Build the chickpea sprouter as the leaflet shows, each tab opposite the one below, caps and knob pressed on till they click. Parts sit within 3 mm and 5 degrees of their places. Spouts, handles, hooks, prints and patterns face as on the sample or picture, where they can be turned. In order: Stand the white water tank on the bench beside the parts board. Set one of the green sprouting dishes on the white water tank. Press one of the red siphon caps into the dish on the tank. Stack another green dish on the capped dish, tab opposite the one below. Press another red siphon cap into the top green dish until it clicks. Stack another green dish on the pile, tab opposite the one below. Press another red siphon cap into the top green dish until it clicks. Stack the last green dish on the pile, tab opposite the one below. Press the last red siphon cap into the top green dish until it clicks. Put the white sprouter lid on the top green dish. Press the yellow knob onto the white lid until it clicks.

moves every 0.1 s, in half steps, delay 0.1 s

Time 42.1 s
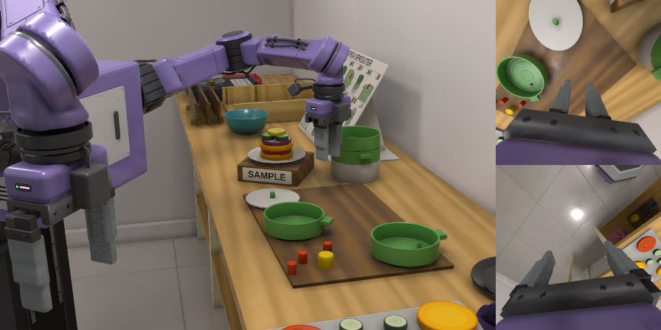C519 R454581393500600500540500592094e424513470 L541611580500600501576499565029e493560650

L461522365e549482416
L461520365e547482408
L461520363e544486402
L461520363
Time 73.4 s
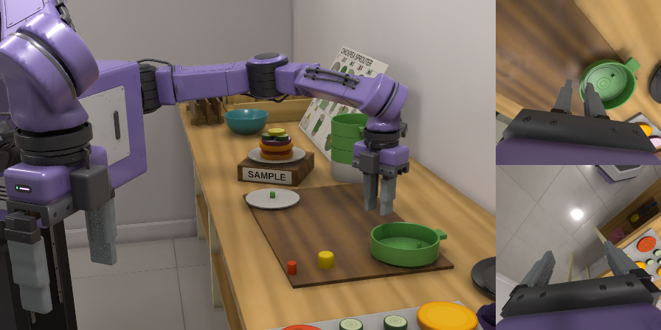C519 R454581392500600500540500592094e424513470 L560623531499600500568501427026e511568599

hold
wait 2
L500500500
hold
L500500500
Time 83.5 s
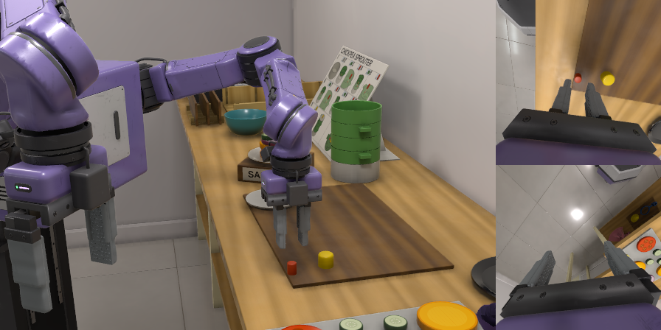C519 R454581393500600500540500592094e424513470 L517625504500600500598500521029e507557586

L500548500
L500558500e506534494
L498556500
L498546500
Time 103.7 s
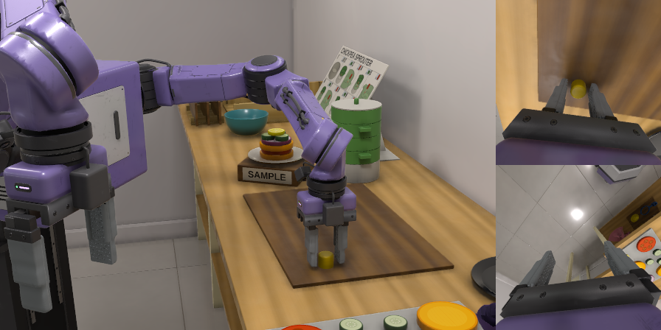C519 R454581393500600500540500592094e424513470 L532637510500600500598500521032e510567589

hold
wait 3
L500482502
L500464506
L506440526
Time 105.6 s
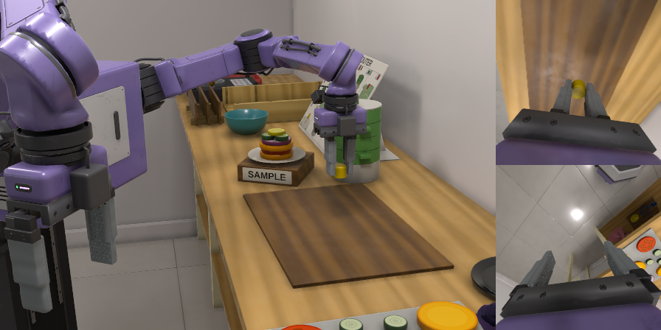C519 R454581393500600500540500592094e424513470 L546608560500600499598500521027e502557635

L535452636
L535454634
L537454634
L537452634e466510549
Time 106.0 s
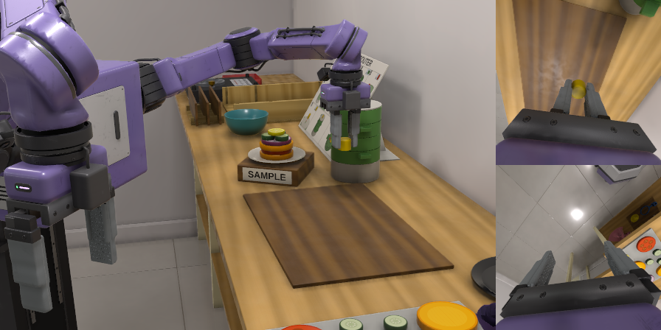C519 R454581393500600500540500592094e424513470 L551600582500600499598500521027e496557646

L537452636e471512540
L535452636
L535454636
L535452634
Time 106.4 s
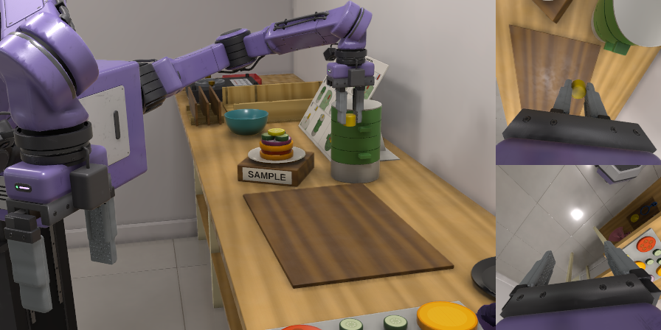C519 R454581393500600500540500592094e424513470 L557593604500600499598500521027e491559652

L535454634
L534456630
L534462624
L528476604
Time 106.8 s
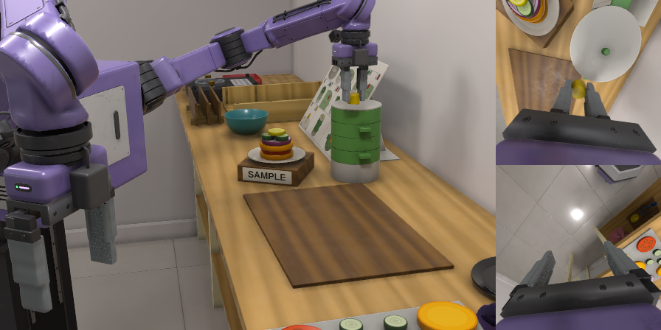C519 R454581393500600500540500592094e424513470 L563585625500600499598500521027e489558654

L521490583
L512502551
L506506528
hold
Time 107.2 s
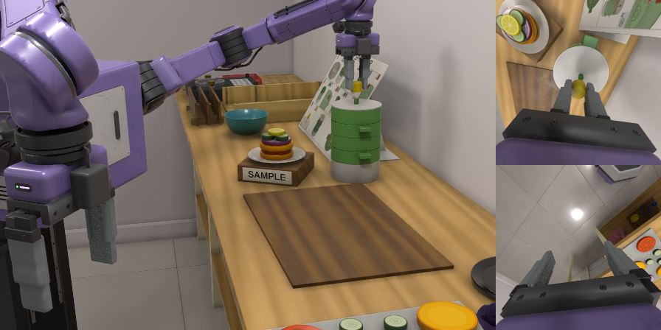C519 R454581393500600500540500592094e424513470 L566583638500600500598500521027e489557654

hold
hold
L500512500
L500524502
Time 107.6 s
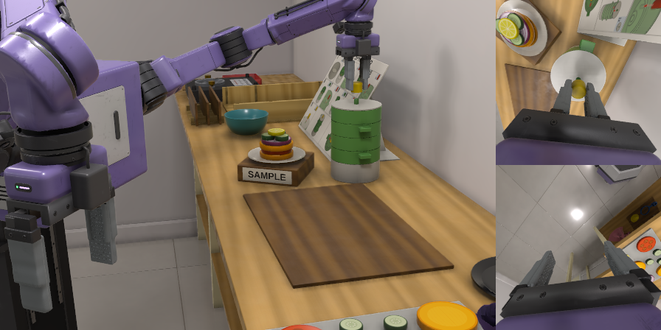C519 R454581393500600500540500592094e424513470 L566584638500600500598500521027e489558654

L500532502
L500532502
L500530500
L500530498e498518506
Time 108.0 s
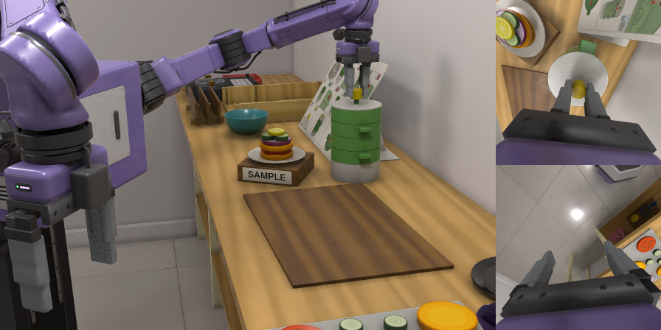C519 R454581393500600500540500592094e424513470 L567589639500600500598500521027e488560655

L500528500
L500528500
L500530500
L500538502
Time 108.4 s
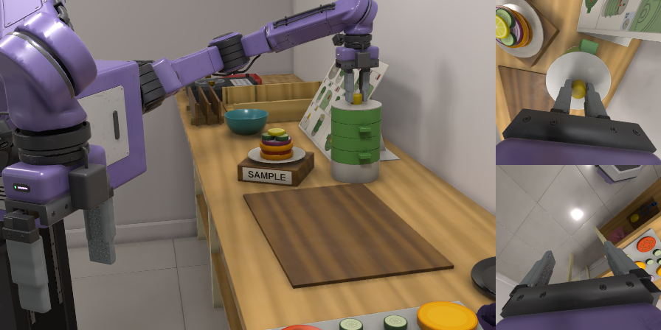C519 R453581392500600500540500592094e424513470 L566591638501600500598499521027e488562656

L502540502
L502536502
L502518502
L502502502
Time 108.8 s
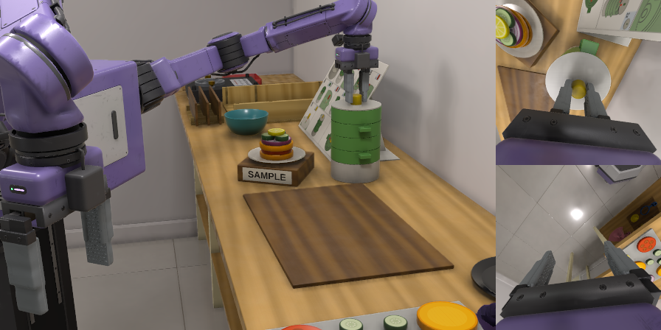C519 R453582392501600500540499592094e424513470 L566592638501600500598499521027e488562656

L502494502
L502490502
L500488500
hold
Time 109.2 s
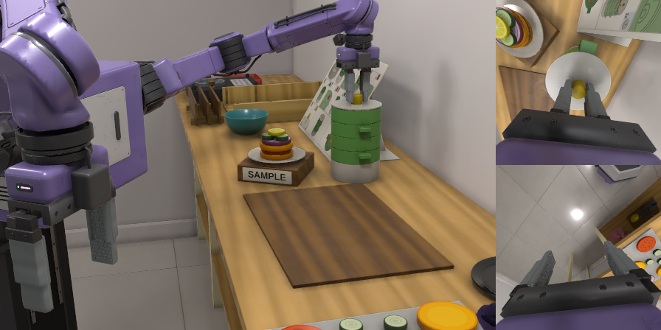C519 R454581393500600500540500592094e424513470 L567591639500600500598500521027e488561655

hold
hold
hold
L500506500
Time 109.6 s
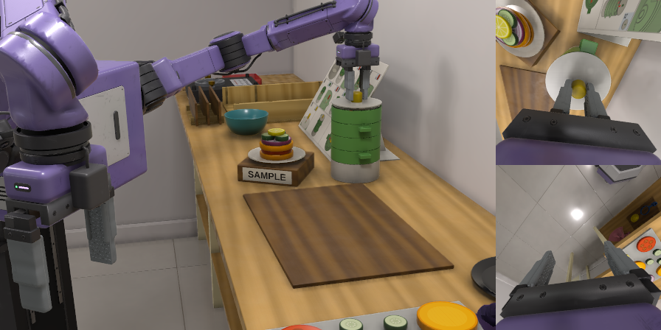C519 R454581393500600500540500592094e424513470 L567590638500600500598500521027e488561655

L498510498
L498510498
L500508500500500500518
hold
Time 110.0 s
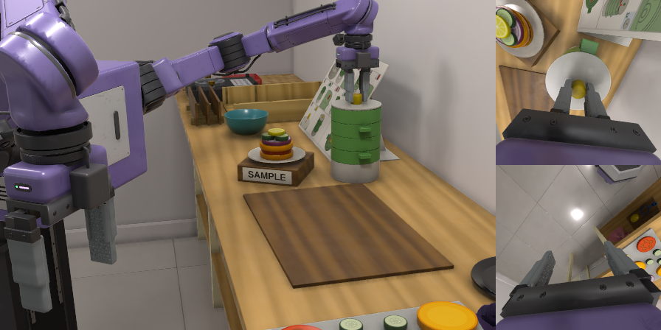C519 R454581393500600500540500592094e424513470 L566592638500600500598500521042e488561656

L500502500
hold
L500496500500500500540
L500484500500500500540
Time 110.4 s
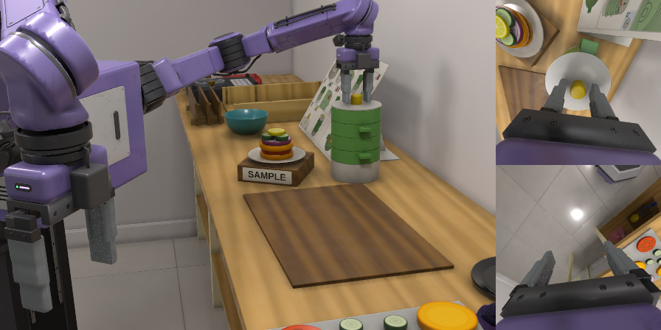C519 R454581393500600500540500592094e424513470 L567592638500600500598500521060e488561656

L500466498500500500519
L497448488
L492436475
L484440445
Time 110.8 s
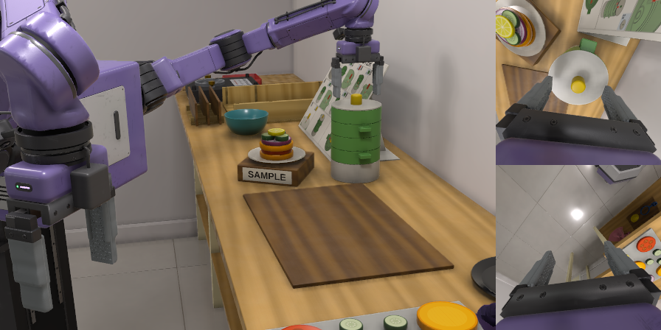C519 R454581393500600500540500592094e424513470 L566585637500600500598500521094e489558654

L477452416
L471470388e509484485
L466484374
L466494374
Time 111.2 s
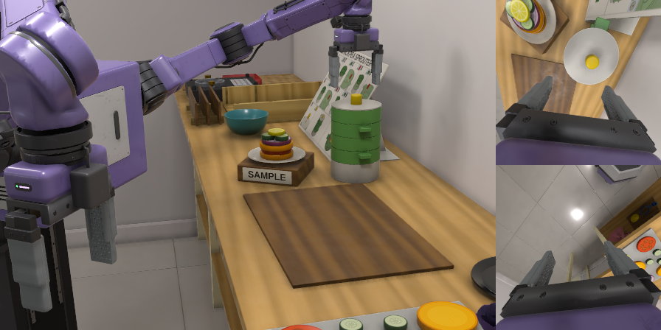C519 R454581393500600500540500592094e424513470 L563579624500600500598500521094e490555652

L469496382
L474498404
L480498429
L489500459
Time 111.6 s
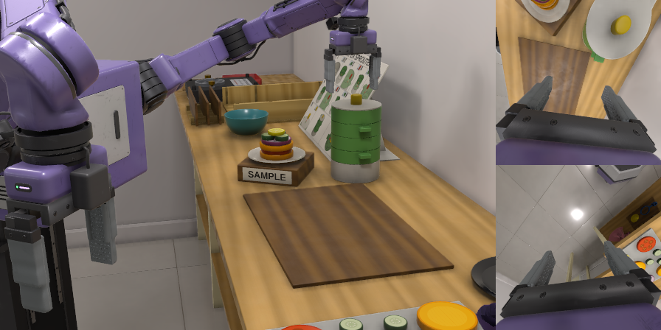C519 R454581392500600500540500592094e424513470 L558578605500600501598500521094e492552648

hold
L498500494
hold
hold
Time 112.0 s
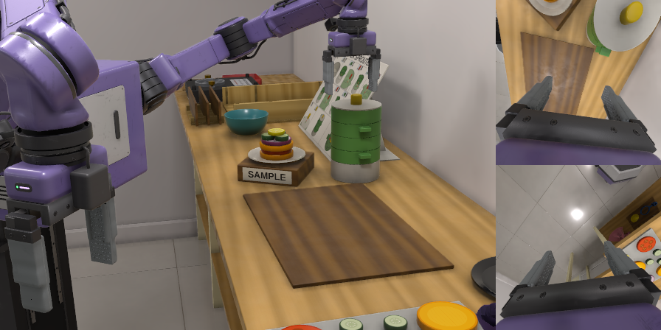C519 R454581393500600500540500592094e424513470 L557578602500600500598500521094e493552648

hold
hold
hold
hold
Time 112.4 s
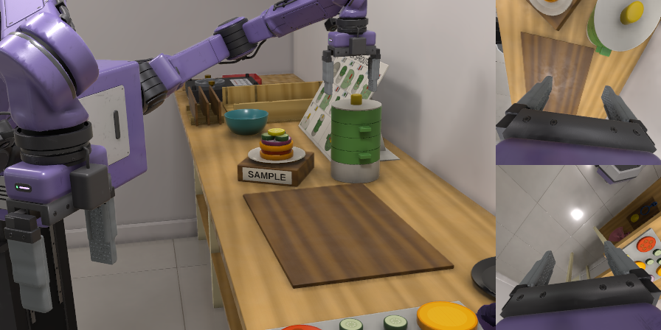C519 R454581393500600500540500592094e424513470 L557578602500600500598500521094e493552648

hold
hold
hold
hold
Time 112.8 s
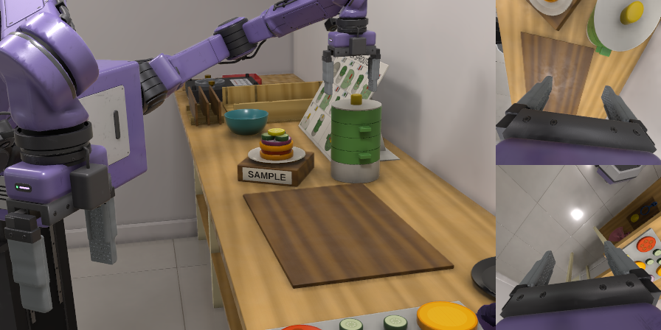C519 R454581393500600500540500592094e424513470 L557578602500600500598500521094e493552648

done
